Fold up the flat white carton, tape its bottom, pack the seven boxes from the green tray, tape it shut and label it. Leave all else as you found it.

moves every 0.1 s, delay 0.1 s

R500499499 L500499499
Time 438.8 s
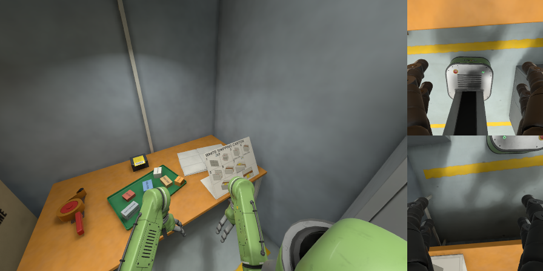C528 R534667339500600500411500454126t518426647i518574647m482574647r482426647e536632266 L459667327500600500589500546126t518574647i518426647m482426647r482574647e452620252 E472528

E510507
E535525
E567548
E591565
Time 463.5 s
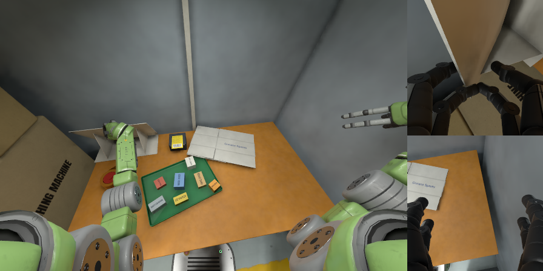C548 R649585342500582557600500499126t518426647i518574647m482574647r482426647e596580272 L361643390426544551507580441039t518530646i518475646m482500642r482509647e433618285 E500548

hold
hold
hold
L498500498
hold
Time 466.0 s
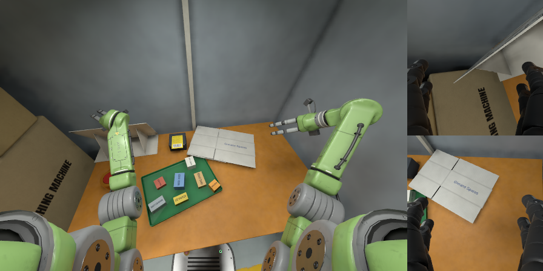C548 R593615364473578556594511531126t518426647i518574647m482574647r482426647e570603274 L373625382434555552554582481126t518574647i518426647m482426647r482574647e437613279 E500548

R443528515501496503500 L499496499509495490500
R443528514501496502500 L499497499509495490500
R442528513502495502500 L499498500509495489500
R442527512502495502500 L499498500509496488500
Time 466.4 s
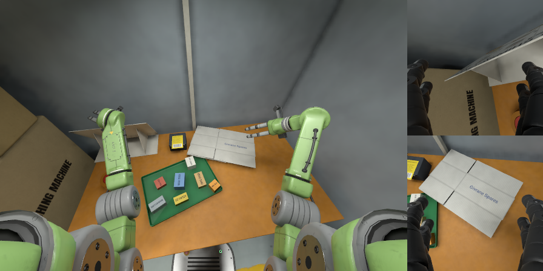C548 R568627371467577555592513537126t518426647i518574647m482574647r482426647e561611272 L373624383439558554567574496126t518574647i518426647m482426647r482574647e436612279 E500548

R442527512501496502500 L500497500509496488500
R442527512501496502500 L500498500509496489500
R442527513501496502500 L500498500509496489500
R442527513502496501500 L499498500508496489500
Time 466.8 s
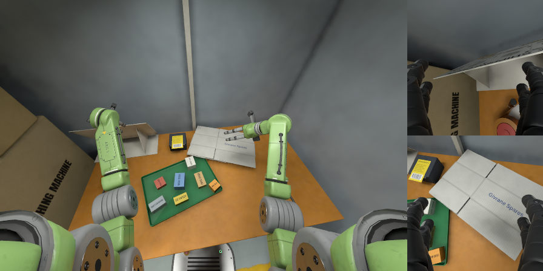C548 R544639377462575553589515543126t518426647i518574647m482574647r482426647e554617272 L373623383445560558578562509126t518574647i518426647m482426647r482574647e434611279 E500548

R442527513502496501500 L499497500508496489500
R442527513501497502500 L499498501507495490500
R442526514501497502500 L499498501507495490500
R443527514501497502500 L499498501507496490500
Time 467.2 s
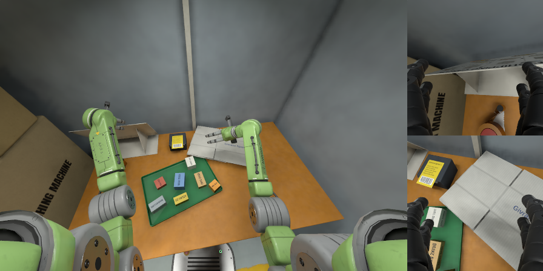C548 R519650383458574552586515548126t518426647i518574647m482574647r482426647e547620275 L373623384451562562586547521126t518574647i518426647m482426647r482574647e433610279 E500548

R443527514 L498497500507496490500
R443526514501498501500 L498497500506496491500
R442526514501497501500 L498497501506495491500
R442526514502497502500 L498497501507495490500
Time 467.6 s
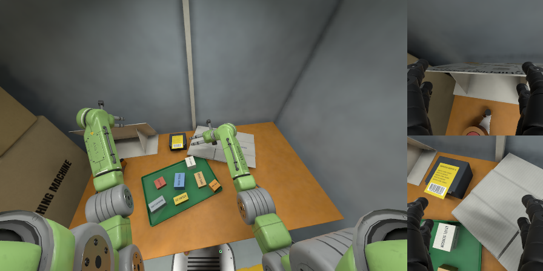C548 R495662389455573551584516551126t518426647i518574647m482574647r482426647e539621282 L372622385456562565590532530126t518574647i518426647m482426647r482574647e431609279 E500548

R443526515502496503500 L498497501507494488500
R446525514502495503500 L499497501508493484500
R462518510503491505500 L499497500510490476500
R480510505505488506500 L499498499511488470500
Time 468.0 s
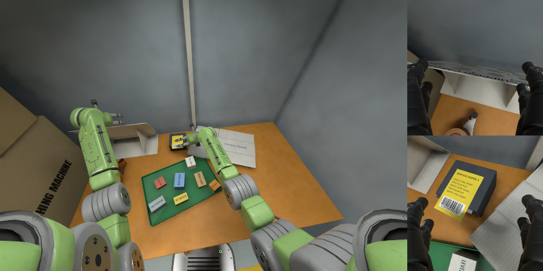C548 R471674396450571549581517557126t518426647i518574647m482574647r482426647e529619293 L371622386462563567591512540126t518574647i518426647m482426647r482574647e430608279 E500548

R494502503504491505500 L500497498508492478500
R501498501
hold
hold
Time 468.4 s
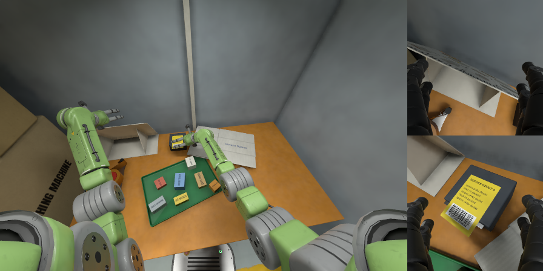C548 R465676397441566546572519567126t518426647i518574647m482574647r482426647e528618297 L371621386473566571584481550126t518574647i518426647m482426647r482574647e427605279 E500548

hold
hold
L502499499
R502498498 L503499499500500500500
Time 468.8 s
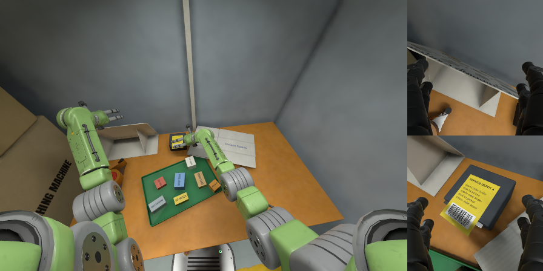C548 R465676397441566546572519566126t518426647i518574647m482574647r482426647e528618297 L371622386473566570585481550126t518574647i518426647m482426647r482574647e427605279 E500548

hold
hold
hold
hold
B500500497
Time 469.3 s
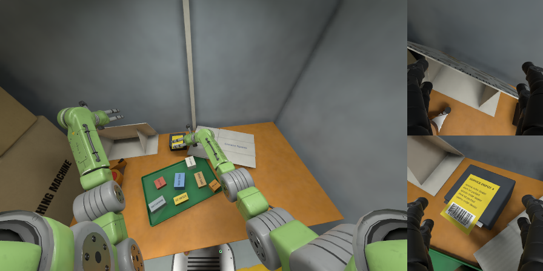C548 R465676397441566546572519566126t518426647i518574647m482574647r482426647e528618297 L371622386473566570585481550126t518574647i518426647m482426647r482574647e427605279 E500548

B500498488
B500496474
B499494460
B499492448
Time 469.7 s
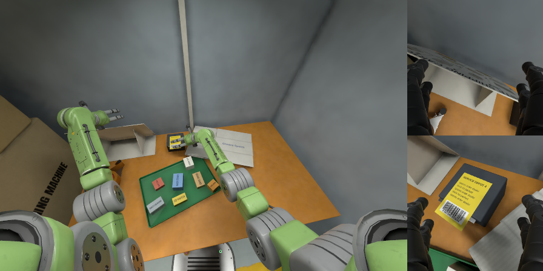C548 R466676397441566546572519566126t518426647i518574647m482574647r482426647e529618297 L372622386473566570584481550126t518574647i518426647m482426647r482574647e428605279 E500548

B499491437
B499490430
B498489425
B498488423
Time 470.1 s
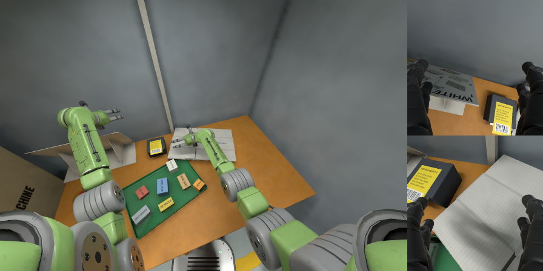C548 R465676397441566546572519566126t518426647i518574647m482574647r482426647e528618297 L372621386473566570585481550126t518574647i518426647m482426647r482574647e427605279 E500548

B499489422
B499489425
B499490431
R500499499 B499491440
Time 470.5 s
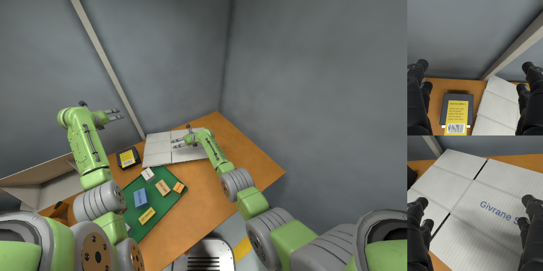C548 R465676397440566546572519566126t518426647i518574647m482574647r482426647e531618296 L371621386473566570585481550126t518574647i518426647m482426647r482574647e429605281 E500548

B499493450
B499494462
B499496476
B500499490
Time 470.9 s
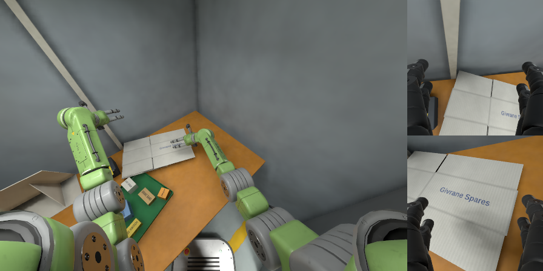C548 R465676397440566546572519566126t518426647i518574647m482574647r482426647e528618297 L371621386473566570584481550126t518574647i518426647m482426647r482574647e426605279 E500548

hold
hold
hold
hold
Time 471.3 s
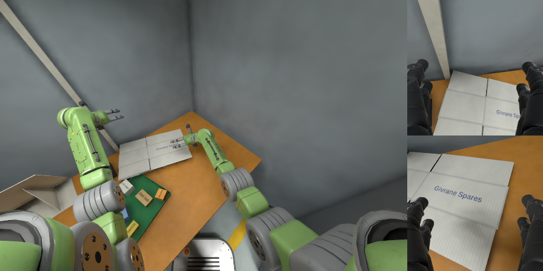C548 R465676397440566546572519566126t518426647i518574647m482574647r482426647e528618297 L371622386473566570584481550126t518574647i518426647m482426647r482574647e427605279 E500548

hold
hold
hold
hold
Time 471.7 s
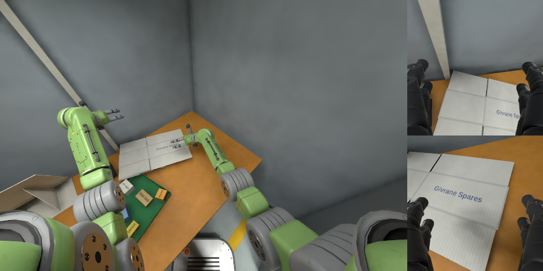C548 R465676397440566546572519566126t518426647i518574647m482574647r482426647e528618297 L372622386473566570585481550126t518574647i518426647m482426647r482574647e427605279 E500548

hold
R501501499 L501501499
R502508499e500508502 L502507499e500509501
R502516499e500517502 L502516499e500517501
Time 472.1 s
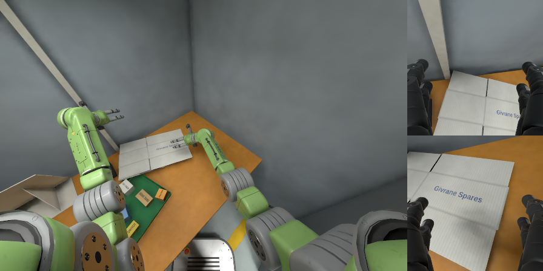C548 R465676397441566546572519566126t518426647i518574647m482574647r482426647e528618297 L371622386473566570584481550126t518574647i518426647m482426647r482574647e427605279 E500548

R501521498e500522501 L502521499e499522501
R500517499e499519501 L501518499e499520502
R500511499e499513501 L501511499e499514502
R501503499
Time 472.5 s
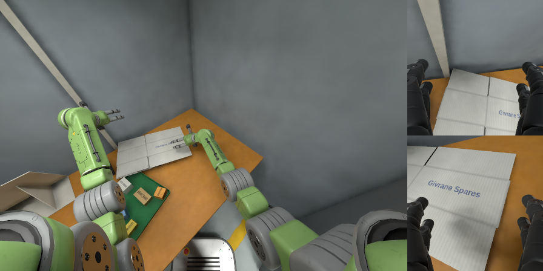C548 R465676397441566546572519566126t518426647i518574647m482574647r482426647e528619297 L372622386473566570585481550126t518574647i518426647m482426647r482574647e427605279 E500548

L501498498
hold
hold
hold
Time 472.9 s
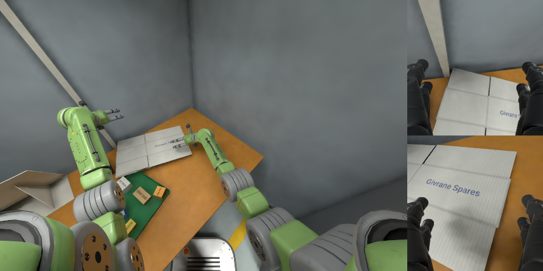C548 R465676397441566546572519566126t518426647i518574647m482574647r482426647e528619297 L372621386473566570585481550126t518574647i518426647m482426647r482574647e427605279 E500548

R499500499 L499520498
R498500499 L498540497
R498500499 L498552497
R498499498 L498550497
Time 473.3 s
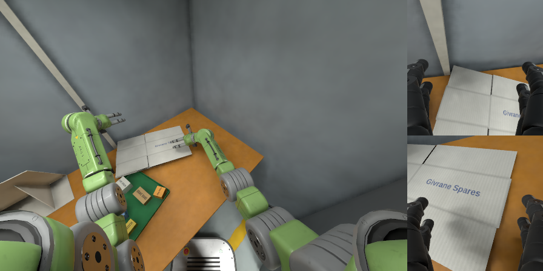C548 R464676397440566546572519566126t518426647i518574647m482574647r482426647e528618297 L371630386473566570585481550126t518574647i518426647m482426647r482574647e427609278 E500548

R498500498500499500500 L497551496500499500500
R498500498 L497549496
R498500499 L498549497
R498500499 L498550497
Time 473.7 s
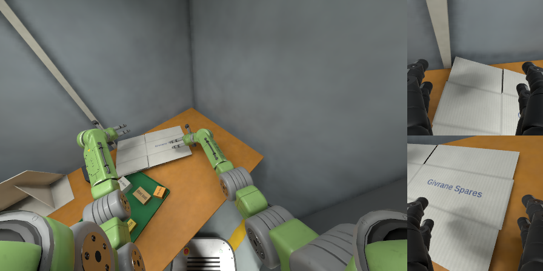C548 R463676397440566546572519567126t518426647i518574647m482574647r482426647e527618298 L369651385473566570584481551126t518574647i518426647m482426647r482574647e428616276 E500548

R498500499 L498550497
R498500499 L498546497501499501500
R499499498 L499528497
L500509498
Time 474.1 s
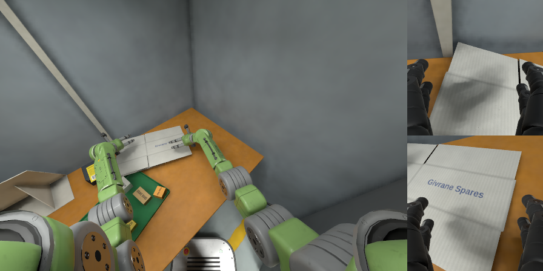C548 R462677397440566545572519567126t518426647i518574647m482574647r482426647e527618298 L368672384472566570584481551126t518574647i518426647m482426647r482574647e428623276 E500548

hold
hold
hold
hold
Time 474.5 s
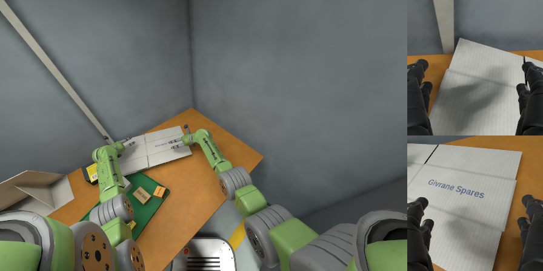C548 R462677397440566545572519567126t518426647i518574647m482574647r482426647e527618298 L368675384472565570584481551126t518574647i518426647m482426647r482574647e428623276 E500548

hold
L501498499
R501499499
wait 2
R500508497 L501508498
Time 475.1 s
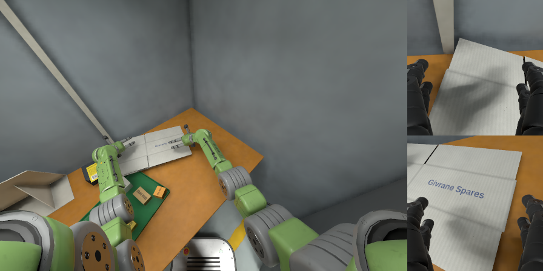C548 R462677397440566545572519567126t518426647i518574647m482574647r482426647e526618298 L368674384472566570584481551126t518574647i518426647m482426647r482574647e428623275 E500548

R499517495 L501517496
R497521493 L502521496
R496517494 L503517498
R495511494 L506510499
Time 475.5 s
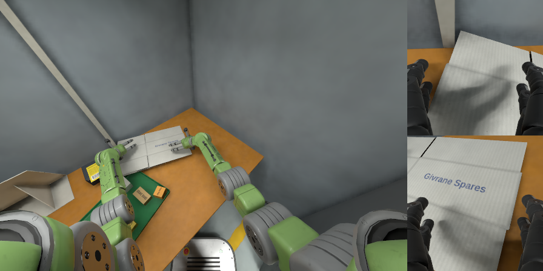C548 R461683396440566545572519567126t518426647i518574647m482574647r482426647e526619298 L368681383472566570584481551126t518574647i518426647m482426647r482574647e427625275 E500548

R495503495 L508504500
R496499497 L506499501
R499499498
hold
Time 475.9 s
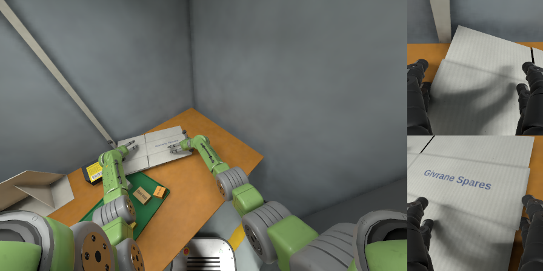C548 R459686395440566545572519567126t518426647i518574647m482575646r482426647e525619298 L370683384472565570584481551126t518574647i518426647m482424646r482574647e428626275 E500548

Rm500498501 Lm500502501
L502499499m500503501
R502498499 L507498501
R504498500m500497501 L512498503m500504501
R511499503500499501500 L517499506
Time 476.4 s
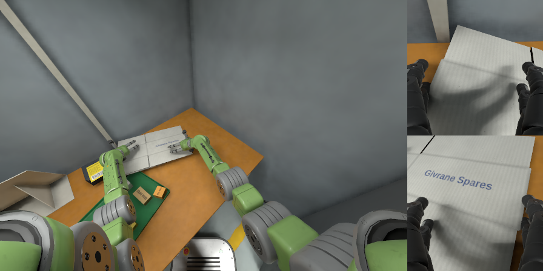C548 R459686395440566546572519567126t518426647i518574647m482577645r482426647e525619298 L371683384472566570584482551126t518574647i518426647m482423646r482574647e429626275 E500548

R517499505m500494502 L520499507m500506502
R523498508m500492503 L525499509500500499500m500507503
R527498509m500490504 L528499510m500508503
R529498509m500489504 L530499510m500509503
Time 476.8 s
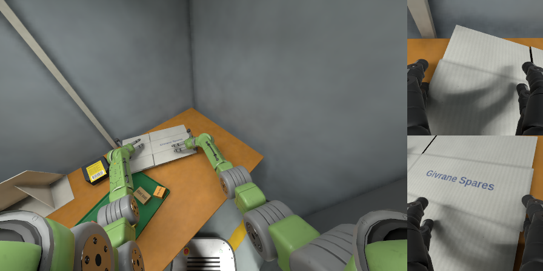C548 R467686398440566545571519567126t518426647i518574647m482579644r482426647e528619300 L380683387472566570584481551126t518574647i518426647m482422645r482574647e431626276 E500548

R529499509m500488505 L531499510
R529499509m500488505 L532499511500501500500m500509504
R531499509500499500500m500487505 L533499512500503500500m500510504
R532499508m500486505 L534499512500504499500
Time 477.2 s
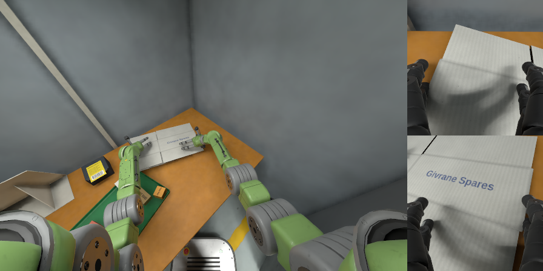C548 R479686402440566545571519567126t518426647i518574647m482578645r482426647e533619302 L392684392473566570585482550126t518574647i518426647m482423645r482574647e435626277 E500548

R532500507500498500500m500486505 L535499511500504499500m500512505
R533500505m500485505 L535499509500505499500
R534500502499498500500 L536500507500507499500m500513505
R536500494498497499500m500485506 L538501502500510499500
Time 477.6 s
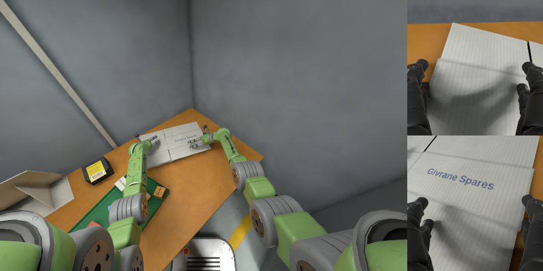C548 R492686405439566544570519569126t518426647i518574647m482576645r482426647e539617305 L405684396478567571588482544126t518574647i518426647m482423646r482574647e439626278 E500548

R537500486498497499500m500485505 L539502496499513499500m500514505
R537500479498497499500m500485505 L538502491499516498500m500515505
R535500476498496499500m500484505 L536501488499517498500
R532500473498495499500 L534501485499518499500m500516505
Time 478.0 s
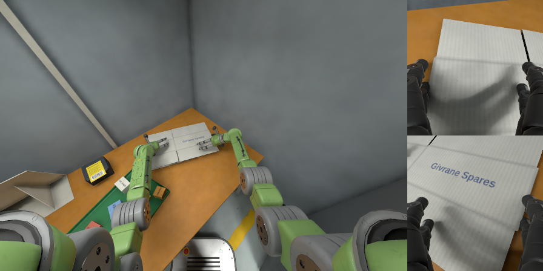C548 R508686400440568541569518570126t518426647i518574647m482575646r482426647e546620301 L420686394493568573595482526126t518574647i518426647m482424646r482574647e441627275 E500548

R530500472498495499500 L531501483498518499500
R528500470498495499500 L528500481498519499500m500516505
R526500470498495499500m500485505 L526500480498519499500m500517505
R526500469498495499500 L526500479498519499500
